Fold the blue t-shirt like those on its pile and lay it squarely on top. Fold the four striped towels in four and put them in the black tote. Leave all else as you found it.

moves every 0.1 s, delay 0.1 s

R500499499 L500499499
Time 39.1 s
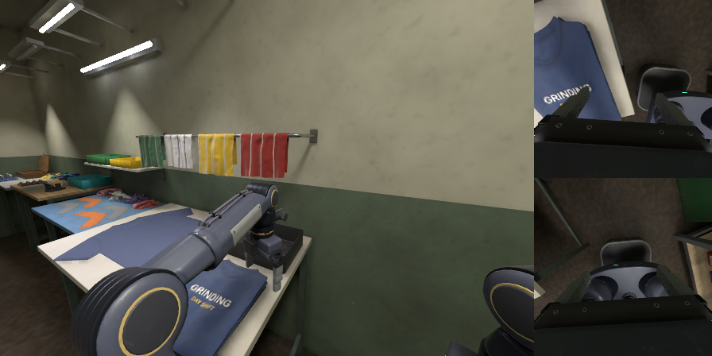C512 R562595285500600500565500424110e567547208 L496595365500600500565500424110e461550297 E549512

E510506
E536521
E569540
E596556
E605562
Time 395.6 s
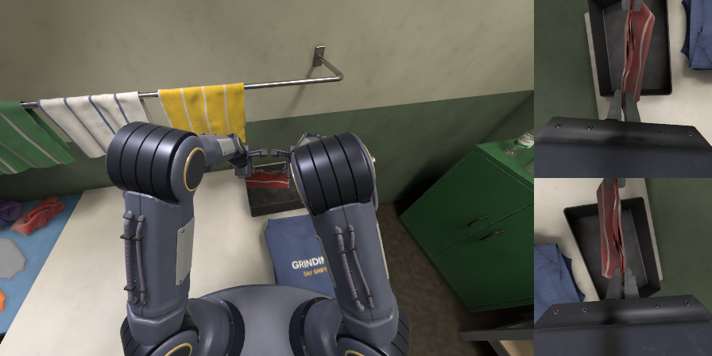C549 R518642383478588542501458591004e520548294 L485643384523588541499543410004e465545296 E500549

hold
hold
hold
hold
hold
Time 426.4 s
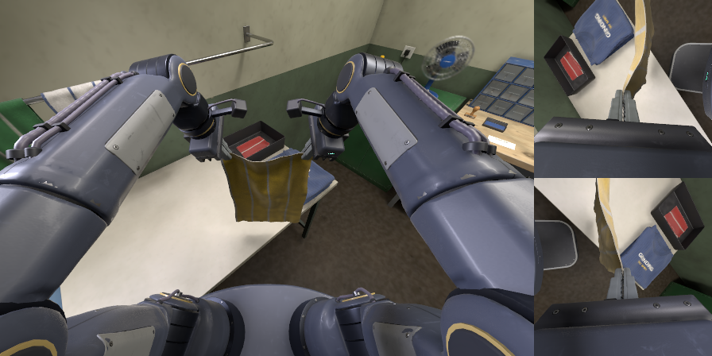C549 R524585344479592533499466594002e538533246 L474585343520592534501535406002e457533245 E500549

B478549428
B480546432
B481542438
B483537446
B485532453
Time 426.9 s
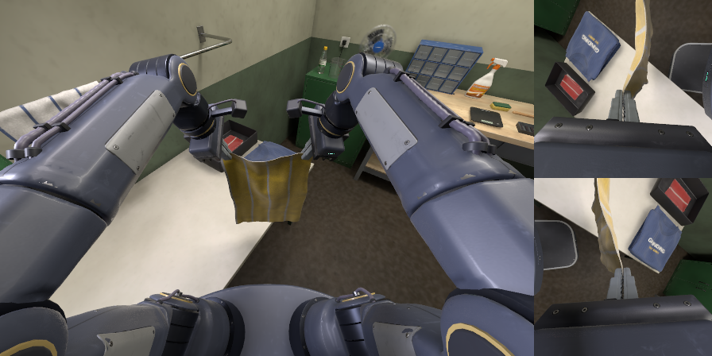C549 R524585344479592533499466594002e538533246 L474585343520592534501535406002e458533245 E500549

B488527461
B490521469
B493515478
B495509486
hold
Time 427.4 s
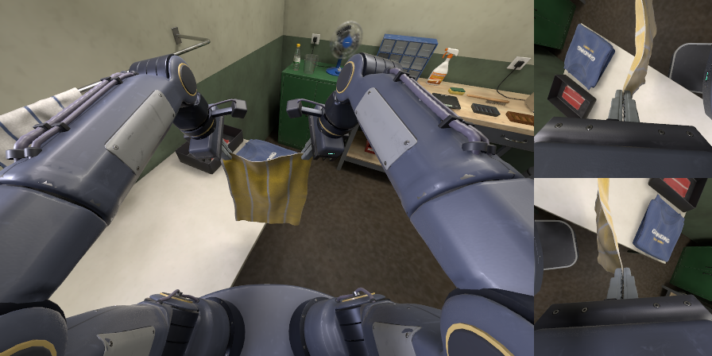C549 R524585344479592533499466594002e538533246 L474585343520592534501535406002e458533245 E500549

hold
hold
hold
hold
hold
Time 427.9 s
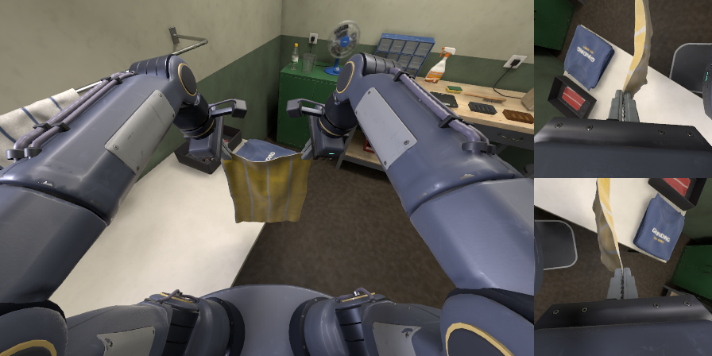C549 R524585344479592533499466594002e538533246 L474585343520592534501535406002e457533244 E500549

hold
hold
hold
hold
hold
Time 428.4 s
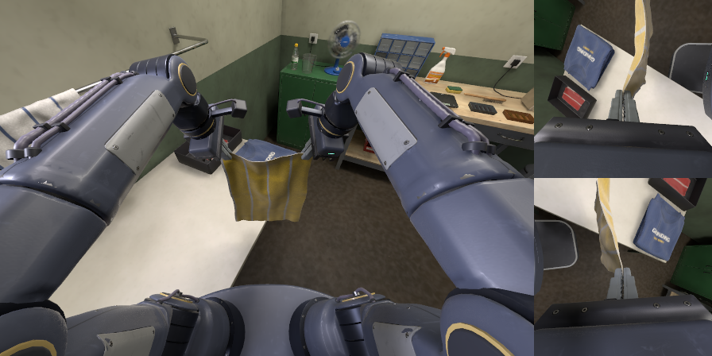C549 R524585344479592533499466594002e538533246 L474585343520592534501535406002e457533245 E500549

hold
hold
hold
hold
hold
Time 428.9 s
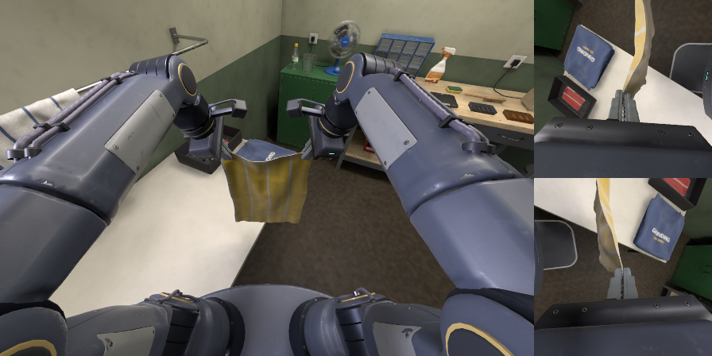C549 R524585344479592533499466594002e538533246 L474585343520592534501535406002e457533245 E500549

hold
hold
hold
hold
hold
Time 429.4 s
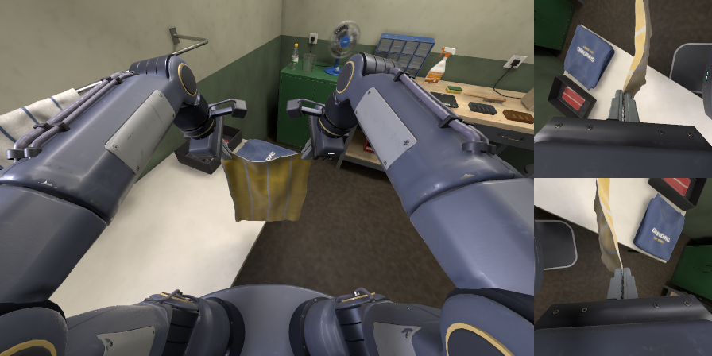C549 R524585344479592533499466594002e538533246 L474585343520592534501535406002e457533245 E500549

hold
hold
hold
hold
hold
Le483499501
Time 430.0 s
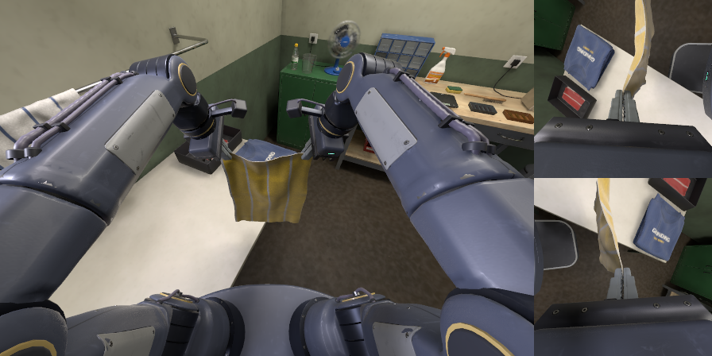C549 R524585344479592533499466594002e538533246 L474585343520592534501535406002e457533245 E500549

Le467498504
Le462499506
Le464500508
Le465502509
Le467503511
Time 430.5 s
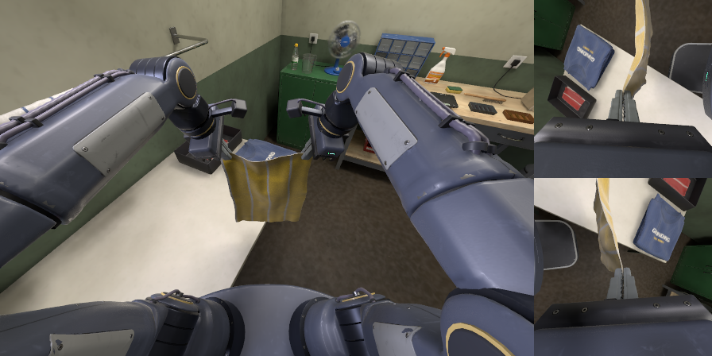C549 R524585344479592533499466594002e538533246 L474585343520592534501535406002e439533248 E500549

Le471504511
L500500499e475505511
Le481505509
Le486503507
Le489502506
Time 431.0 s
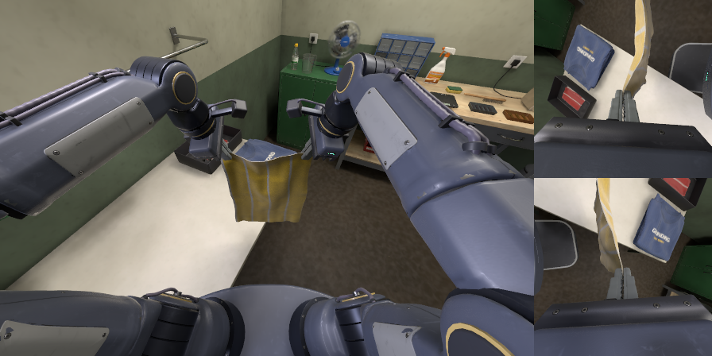C549 R524585343479592533499466594002e538533246 L474585343520592534501535406002e427535253 E500549

hold
Le495502503
L501499498
hold
Le496501503
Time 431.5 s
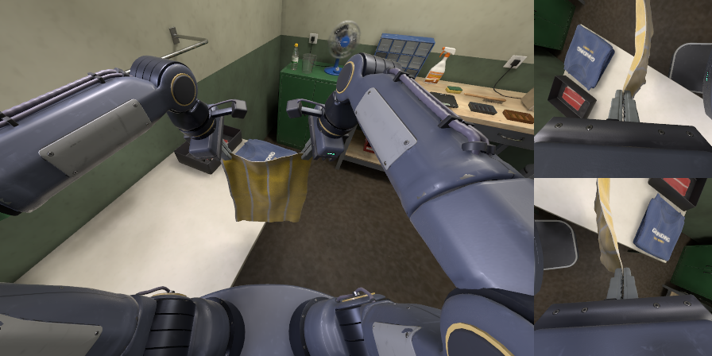C549 R524585344479592533499466594002e538533246 L474585343520592534501535406002e424536254 E500549

hold
hold
hold
Le497501502
hold
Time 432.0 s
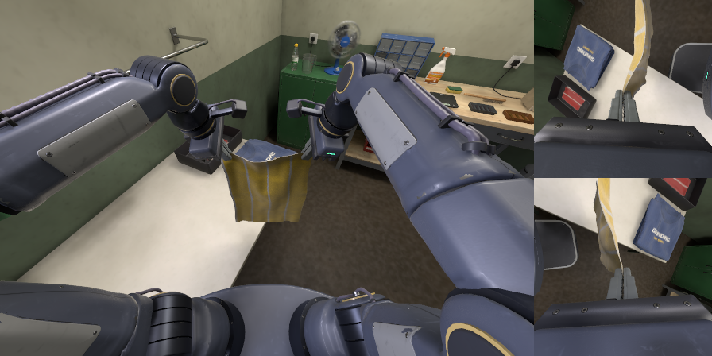C549 R524585344479592533499466594002e538533246 L474585343520592534501535406002e423536255 E500549

hold
hold
hold
Re513499500
Re528497502
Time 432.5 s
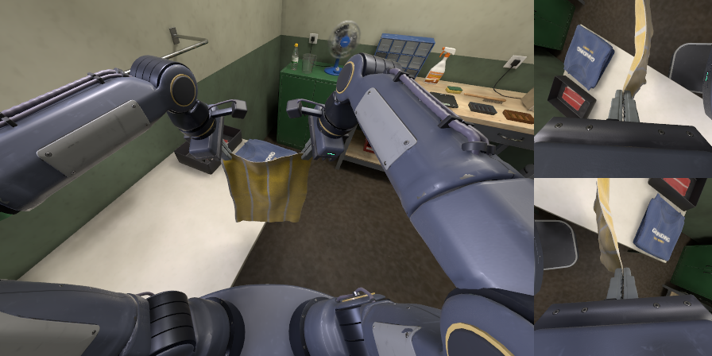C549 R524585344479592533499466594002e540533246 L474585343520592534501535406002e422536255 E500549

Re535497503
Re535499505
Re535501507
Re534502508 L500499499
Re531503509
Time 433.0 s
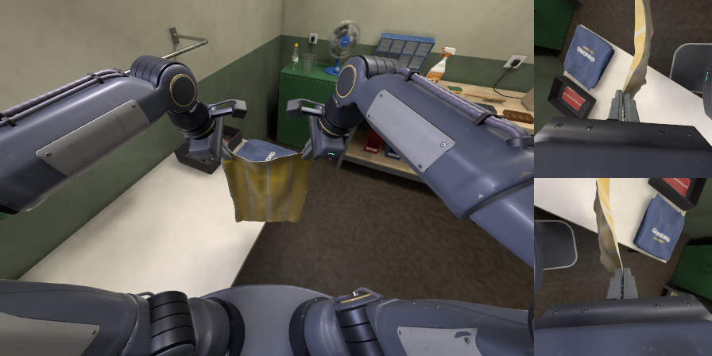C549 R524585344479592533499466594002e559533249 L474585343520592534501535406002e422536255 E500549

Re527504510
Re524504509
Re519503508
Re515503507
Re511503506
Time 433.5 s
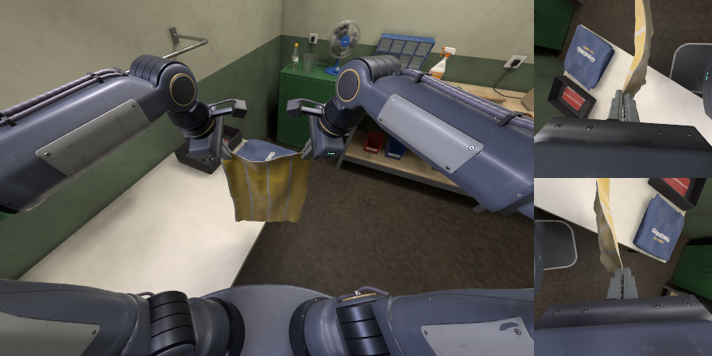C549 R524585344479592533499466594002e570535253 L474585343520592534501535406002e422536255 E500549

hold
Re507502503
hold
Re505502503
R494499495500501500500 L495499498500501500500
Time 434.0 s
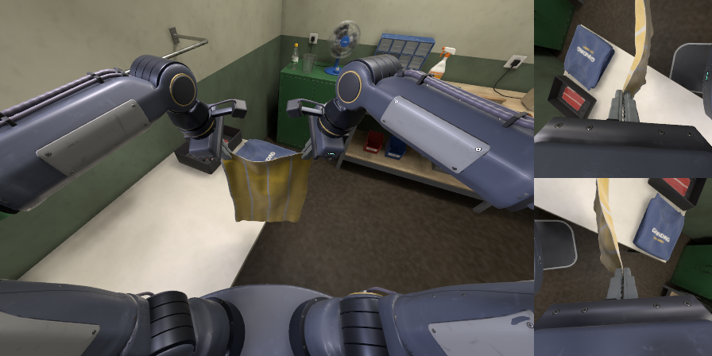C549 R524585344479592533498466594002e574536255 L474585343520592534501535406002e422536255 E500549

R489500491500502500500 L490500497500502500500
R481500486500502500500 L484501496499502500500
R477501484499503500500 L480501496499503500500
R476501484499504500500 L478501497499504500500e494502492
R475502484499504501500 L478502498500504501500e497501492
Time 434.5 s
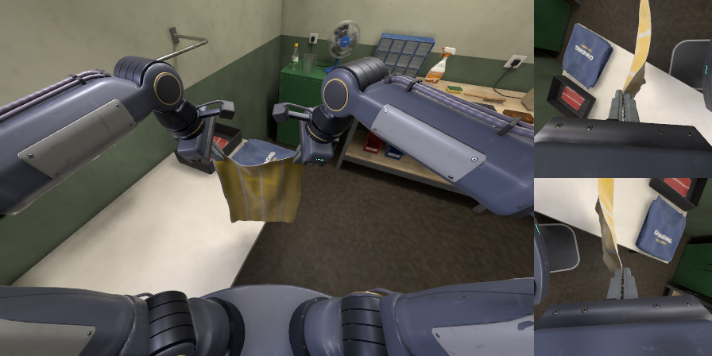C549 R516585338480592533503467594002e573535255 L467585342522592533497534406002e419538253 E500549

R476502484499504501500 L475503498499504501500
R475503485499504500500 L476503498499504500500
R475504486499504500500 L478503499499505500500
R476504486499505501500 L478504499499505500500
R476505486499505501500 L476505500499505501500
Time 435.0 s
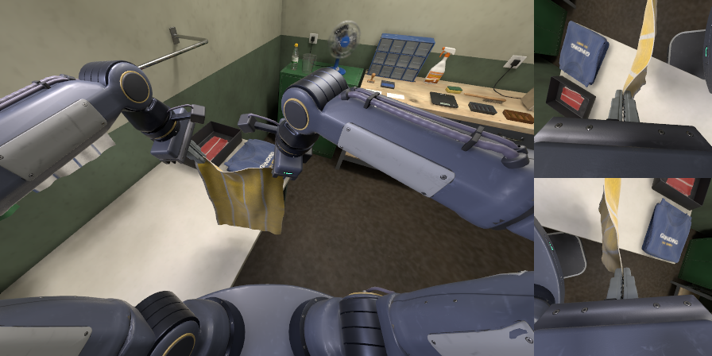C549 R502587331483593533510468594002e567534256 L454587342524593529489532406002e418538250 E500549

R475506487499506500500 L476506500499505501500
R475507489499506500500 L477508501499506501500
R476508490499506501500 L477509502499506500500
R477511491499507501500 L477511503499507500500
R477513492499508501500 L478513503498509501500
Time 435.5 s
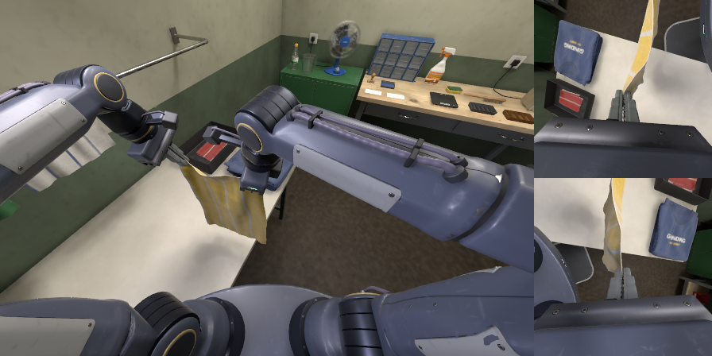C549 R489591325486593533522470593002e556532256 L441591343527593524479530407002e419538251 E500549

R479516494498510500500 L480516504498510501500
R482518496498511500500 L482519504498510501500
R489521498498510501500e477500498 L489521504498510501500
R497523501498509501500 L497522504499509501500
R504522508 L504522509499505501500
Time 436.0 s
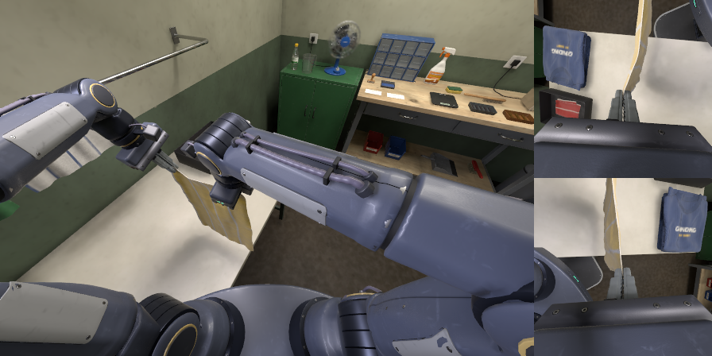C549 R479602323491594532538474588002e544532255 L432602345529594515461526412002e422537260 E500549

R509520515 L509520515
R511518519 L510518519500500500500
R511517520 L511516520
R511516520 L511515520501500500500
R511515520501501500500 L511515520
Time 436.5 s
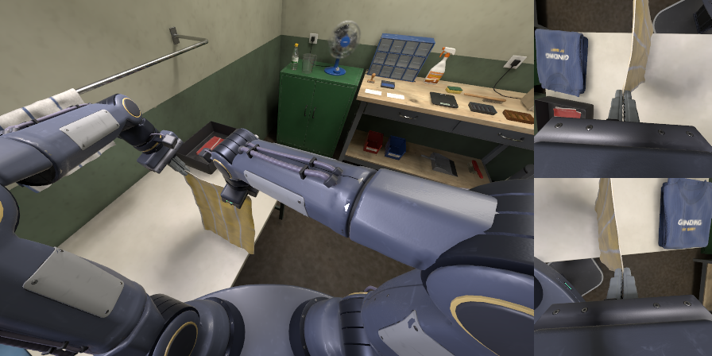C549 R484613332492595531541474588002e540533261 L436613355530595514459525413002e426537272 E500549

R512515520 L511515520501500500500
R512515521501500500500 L511514520
R511513521502500500500 L511513521502500499500
R512513522 L512513522
R512513522 L512513522
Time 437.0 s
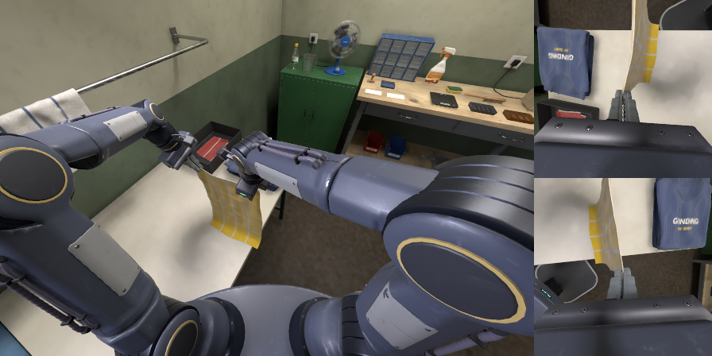C549 R489621344493594533541473587002e536534268 L442621367531594515459527413002e430540285 E500549

R512513521501500499500 L512513522501500500500
R512514521 L512514522502500500500e511509523
R511514521502500500500 L511514520
R511515521 L511514520502500499500
R511515520502500500500 L511515520
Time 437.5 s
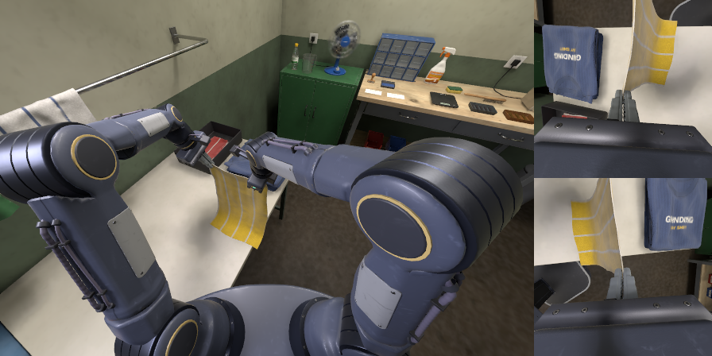C549 R495629357493594535541471586002e533537277 L448629379531594517459529414002e434545297 E500549

R511516520 L511516521502500499500
R511516520502500499500 L511516520
R510516520 L511516520502500500500
R510516519e491510518 L510516520
R511517519502500500500e492511518 L510517520502500499500
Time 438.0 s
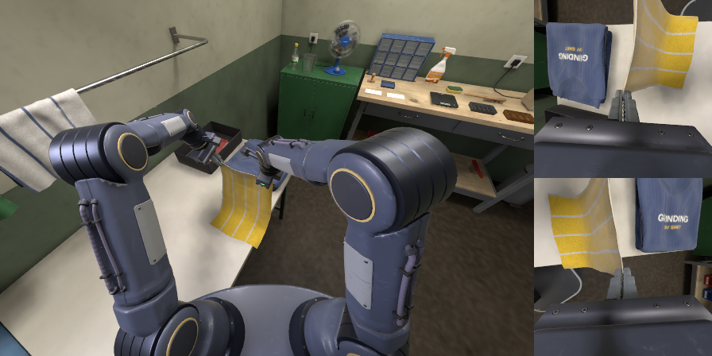C549 R501638368495593537540469586002e530541287 L454638391532593519459532414002e438553308 E500549

R510517519e496511520 L510517519
R510517519502500499500e497512521 L510517519502499499500
R510517519 L511517519
R511518519 L510517518502500500500
R511518519502500500500 L510518519
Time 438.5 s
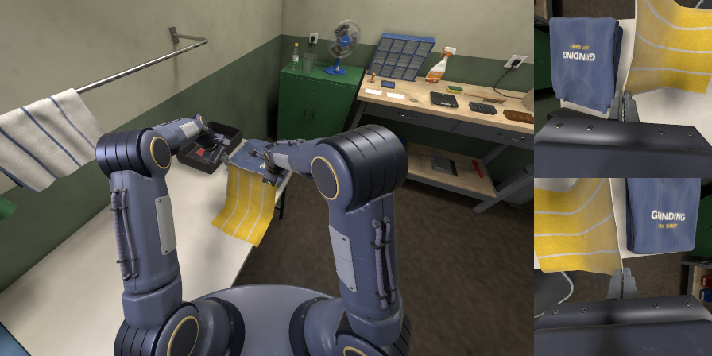C549 R506648379496592539540466585002e528548298 L459648402533592521460534415002e440563318 E500549

R510518519 L510518519502500499500
R509518518502500499500 L510518518
R509517516 L509516516
R508514514 L508515513502500500500
R506510509501500500500 L505510510
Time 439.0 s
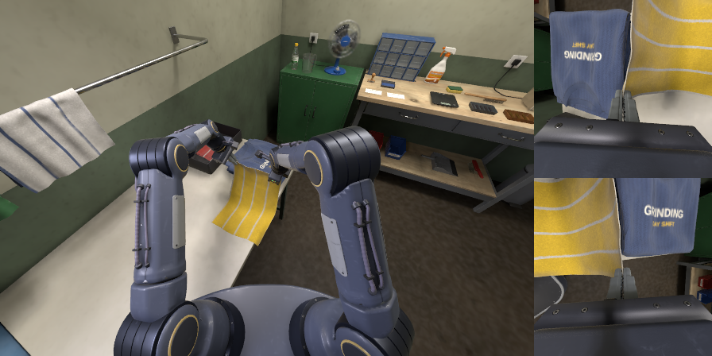C549 R511658389497591541539464584002e528555307 L464658412534591523460536416002e443574326 E500549

R504507505 L504506506
R502503503 L502503502
R501500501501501500500
R500499499
hold
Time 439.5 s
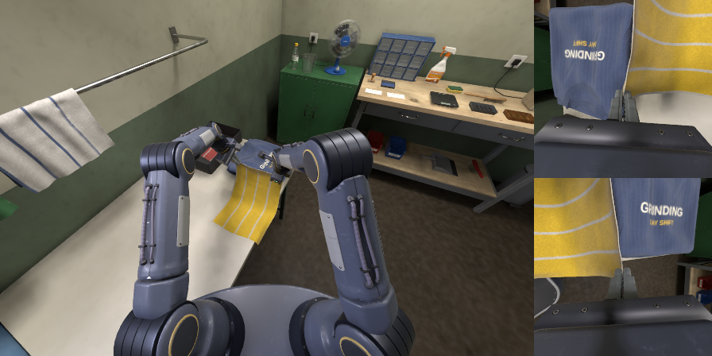C549 R512661392497591542540462584002e528556309 L465661414534591524460537416002e444576327 E500549

L501499499
hold
L501499499
R502499499 L501499499500500499500
hold
L501499499
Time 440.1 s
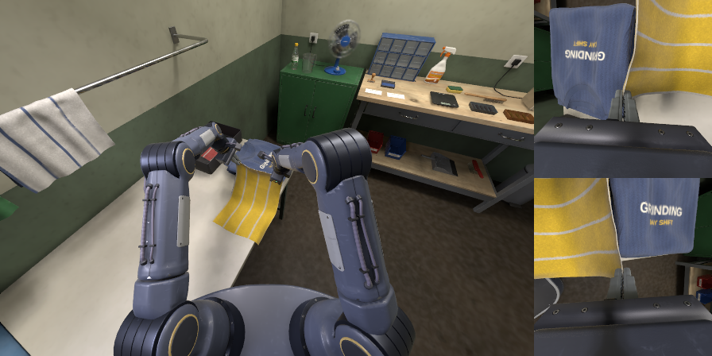C549 R512661392497591542540462584002e528556309 L465661414535591524461537416002e443577328 E500549

hold
hold
hold
hold
R498500493 L498499493
R495500486 L495499486e499489494
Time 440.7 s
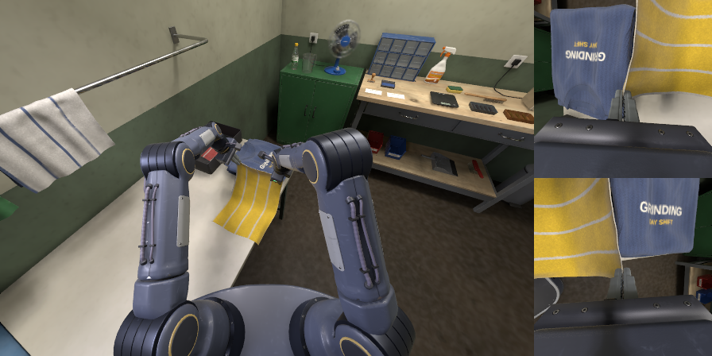C549 R512661391497591542540463584002e528556308 L465661413535591524461537416002e443576327 E500549

R492499479 L492498479
R491498476 L491498475500501501500
R490499474 L490499474
R490500474 L490500475
R491501475500499499500 L490501475
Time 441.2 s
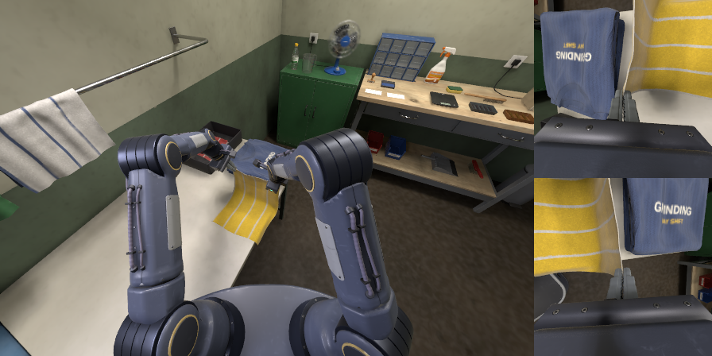C549 R507661379497591542540462584002e523552301 L460661401534591524460537416002e439566320 E500549

R491503475 L491503475501500500500
R492508476501500500500 L492508476
R492514479 L492513478501500499500
R493517480501500499500 L493517480501500499500
R494518481502500499500 L493518481502500499500
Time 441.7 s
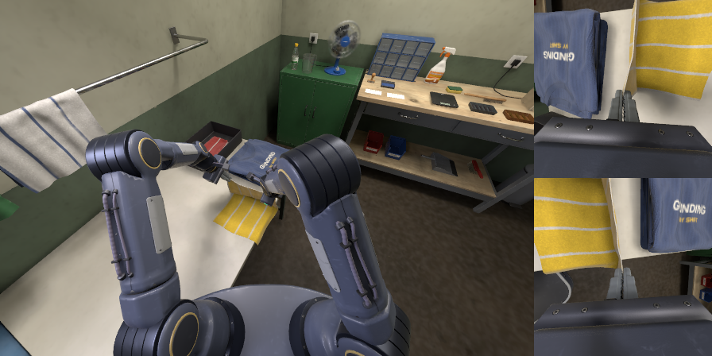C549 R502667367498590543539461583002e515552295 L455667389535590526460539417002e432562315 E500549

R494518481502500499500 L494517482
R493518481 L493517481502500500500
R493517481502500499500 L493517481502500499500
R493518481 L493518481502500499500
R493519481502500499500 L493519482502500499500
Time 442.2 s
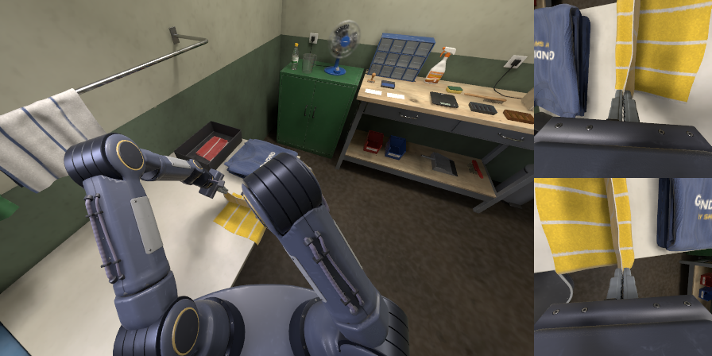C549 R498677357499589546538457582002e502557290 L451677380536588529461543419002e423564314 E500549

R494519482502500499500 L494518482
R494519482502500499500 L493519481502500499500e474514497
R493518483502500500500 L493519482e469517495
R493519482502500500500 L493519483502500499500e469519495
R494519483502500499500 L494518484502500499500e472518495
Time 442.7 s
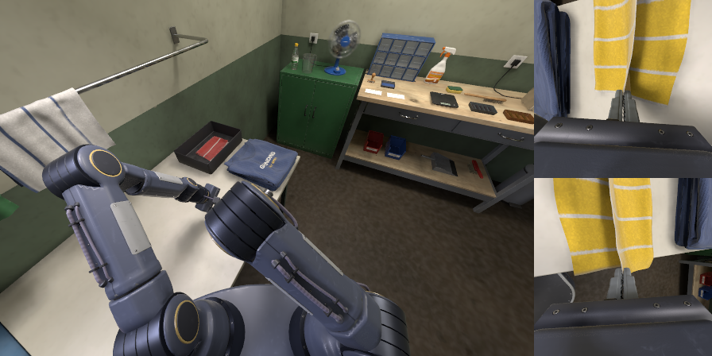C549 R494688348500587550538454580002e489567284 L447688370538587532462546420002e409571312 E500549

R495517485 L495516485e475518495
R496514487501500500500 L495514487501500500500e479516495
R497511490501500500500 L496511490502500500500e485513496
R498507493 L498507494e489509497
R499503496 L500503496e494505499
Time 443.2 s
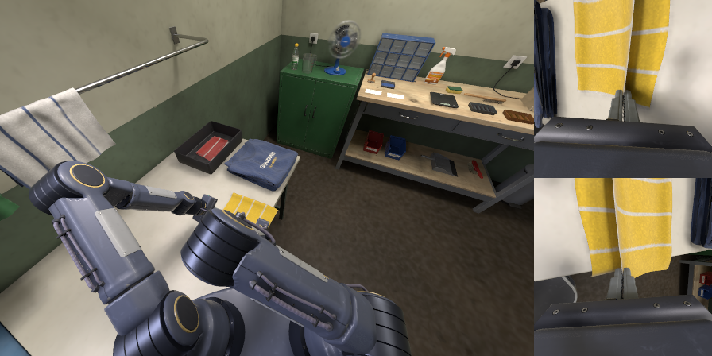C549 R492695342501586551537452579002e481574279 L445695365538586534462548421002e399578310 E500549

L501500498e498502500
Le500501500
hold
hold
R500499498 L500499498500500499500
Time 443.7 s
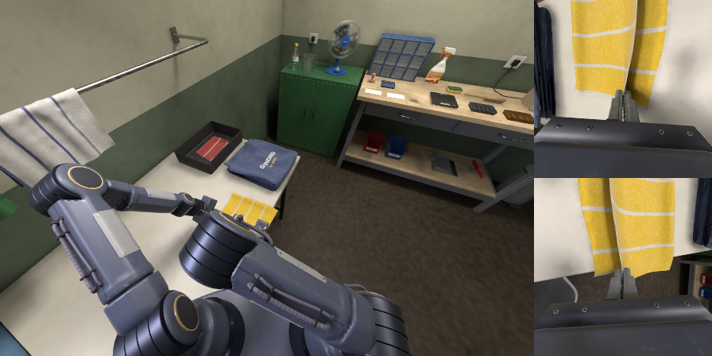C549 R492695342501586551537452579002e481575279 L445695364538586534462548421002e398579309 E500549

R500500497501500500500 L499499497
R499500496 L499500496
R499499496 L499500496
R500499496 L499499496
R500500496 L499499496
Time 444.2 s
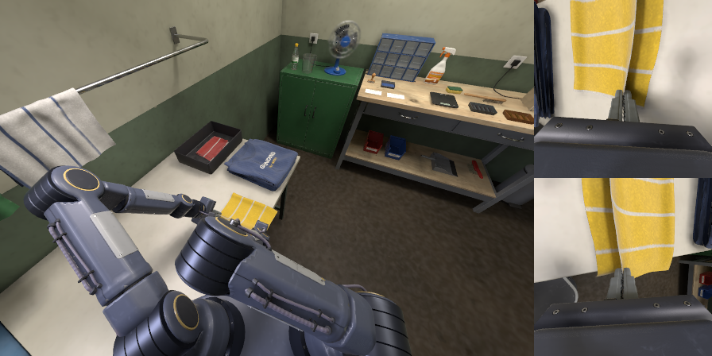C549 R491695341501585552537451579002e480575276 L444695363539585534462549421002e397579308 E500549

hold
hold
hold
R501499499500501500524 L501499499500500500524
hold
hold
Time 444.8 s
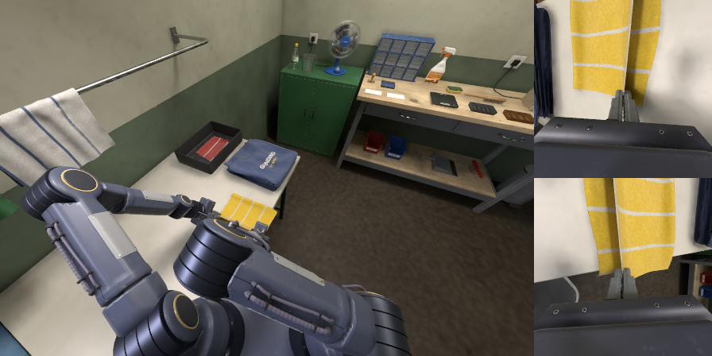C549 R491695340502586552538451579002e480575276 L443696362539585534463549421002e396579308 E500549

hold
hold
hold
hold
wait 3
R498498494499499500504 L499497494499500500504
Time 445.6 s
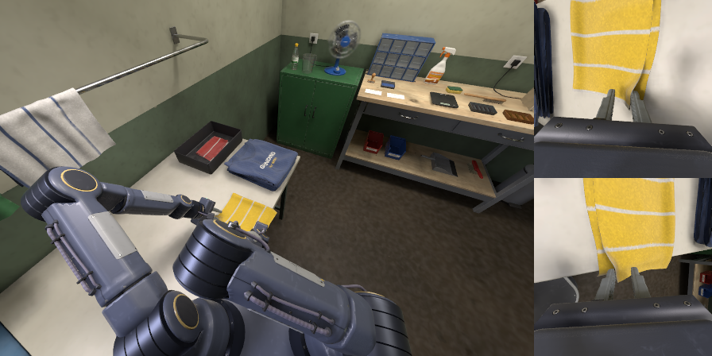C549 R491695340502585552538451579026e480575276 L443696362539585534463549421026e396579308 E500549

R496495489498499501512 L497494489498500501512
R495489486496500503500 L495489486496500503500
R495484486494500503516 L495484487494500503516
R497480490494500503500 L497479490493500503500
R498478494494500503503 L498477494494500503504
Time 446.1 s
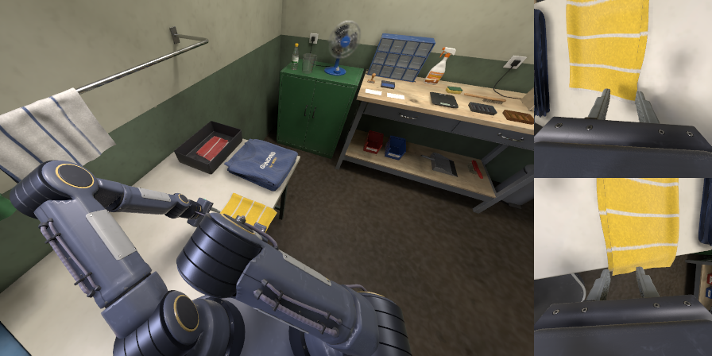C549 R488690334499589546538458582042e487565276 L441690357537589528461542418042e402569305 E500549

R499476497494500503500 L500475496495500503500
R501476498495500502500 L501476498495500503500
R503476501496500502500 L503476501496500502500
R505477503497500502503 L505476504496500502503
R508478506497500502500 L507478506496500502500
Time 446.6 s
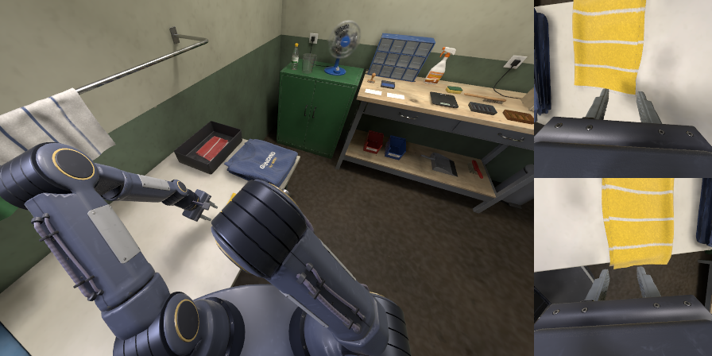C549 R488678334494593537540468586049e502552279 L441677356532593520460532414049e413557302 E500549

R509480508497500501500 L509480508497500501500
R509483509497500501500 L509483509498500501500
R508486508498500501500 L509486507498500501500
R507490506 L508490506
R505493504 L505493504499500501500
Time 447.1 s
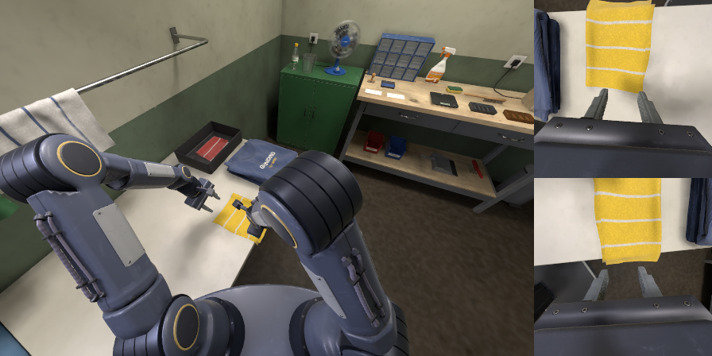C549 R492668338492594533541473587048e513546282 L445668361530594515459527413049e419554301 E500549

R503496502499500500500 L503496502
L502498500
hold
hold
hold
hold
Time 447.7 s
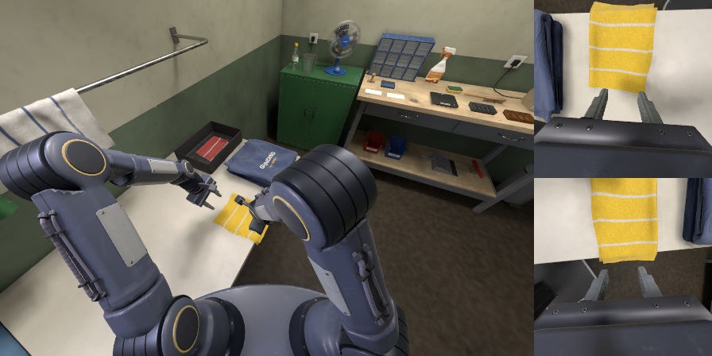C549 R493667339492595532541474587048e515545283 L446667362529595514459526413049e420553302 E500549

B500498502
B499493507
B498486515
B497479524
B496471532
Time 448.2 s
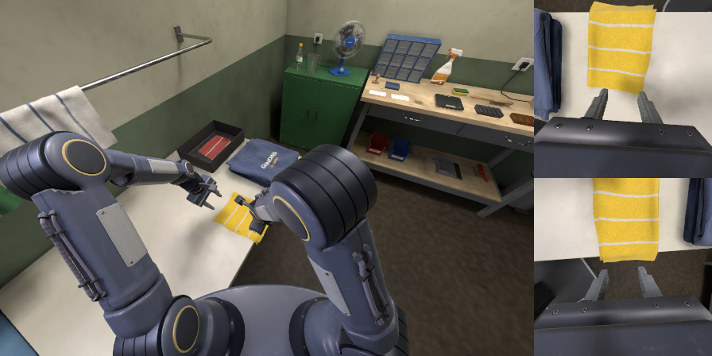C549 R494667339492595532541474587048e515545283 L446667362530595514459526413049e420553301 E500549

B495464539
B495458546
B495452553
B494447558
B494441565
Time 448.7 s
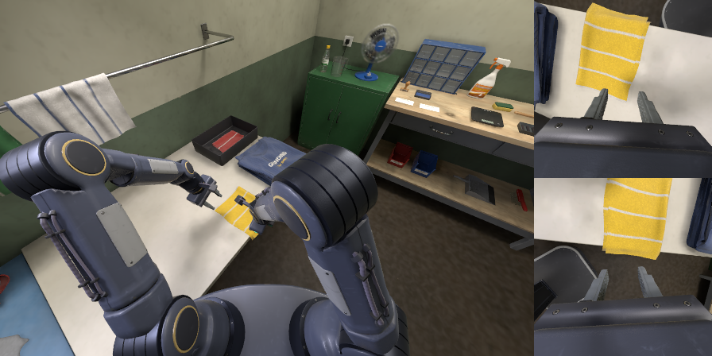C549 R494667339492595532541474587048e516545283 L446667362530595514459526413049e421553301 E500549

B494438568
B494433573
B494433573
B494430577
B494429578
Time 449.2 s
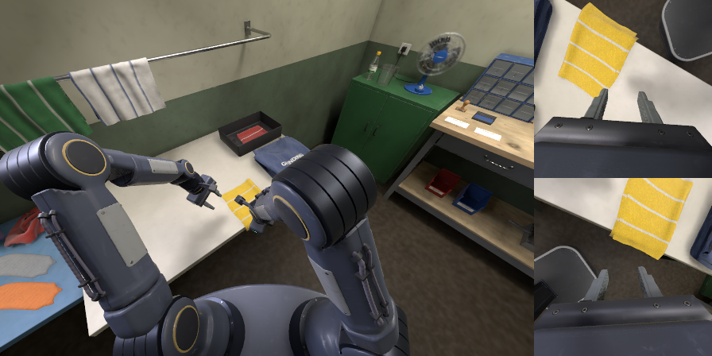C549 R493667340492595532541474587048e515545283 L446667362529595514459526413049e420554302 E500549

B493428579
B493429578
B494431576
B494433573
B494436571
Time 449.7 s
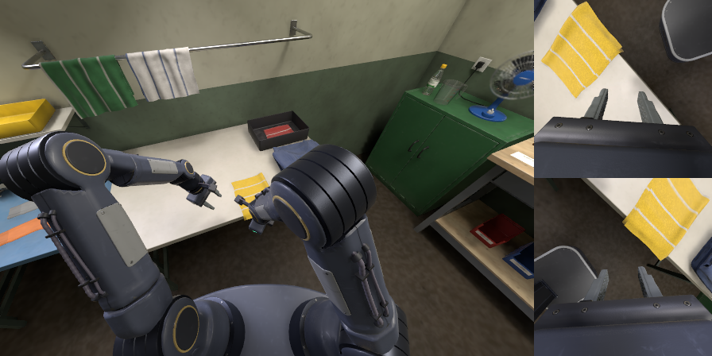C549 R493667340492595532541474587048e515545283 L446667362530595514459526413049e420554302 E500549

B494440566
R500499499 B494444561
B495449556
B495455550
B495462542
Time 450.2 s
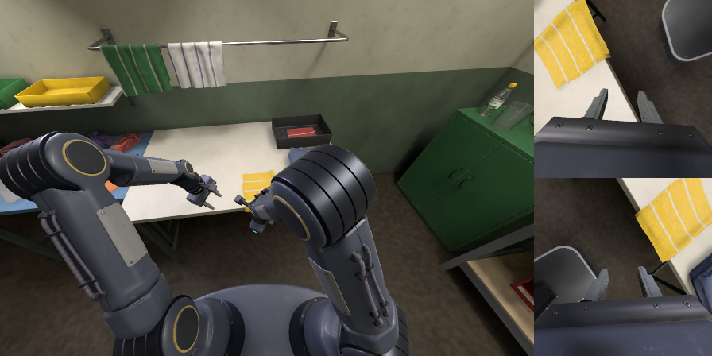C549 R493667340492595532541474587048e514545283 L446667362529595514459526413049e419554302 E500549

B496467536
B497476527
B498483519
B499490511
hold
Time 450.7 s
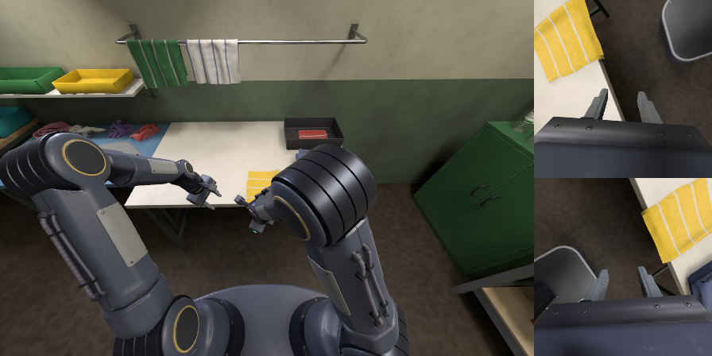C549 R493667340492595532541474587048e514545283 L446667362529595514459526413049e419553302 E500549

hold
hold
hold
hold
R507502503503497500503 L507502498503497499500
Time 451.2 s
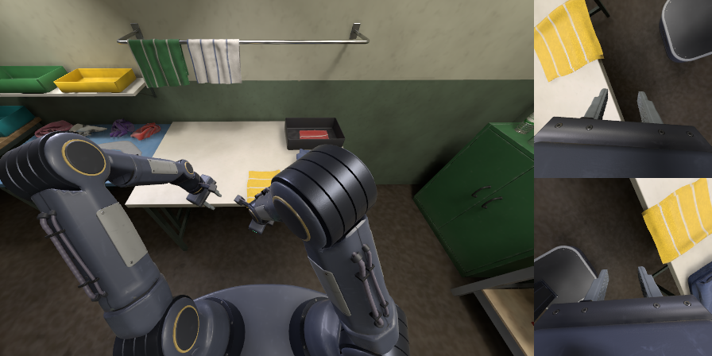C549 R493667339492595532541474587048e515545283 L446667362529595514459526413049e420553302 E500549

R513506507506493499500 L514506498506494499503
R518509511509490498500 L520509497509491498500
R521511514511489498504 L523511497511489497504
R522513515512488499500 L523513497512487497500
R521514515513487499500 L523514498513487497500
